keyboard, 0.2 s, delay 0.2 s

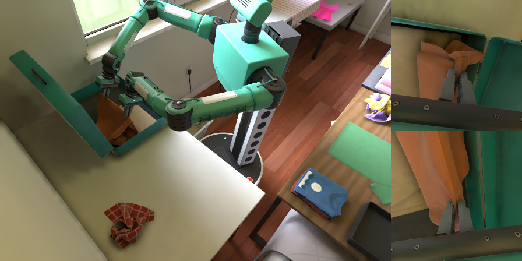R -449 946 989, -30 90 -33, -61 -44 -66, 7. L -306 948 862, -30 90 -32, -62 -44 -65, 7. Base. Camera 1896, 4 77 63, 100 -5 0

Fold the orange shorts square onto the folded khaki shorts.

R> x2 L> s1 x2
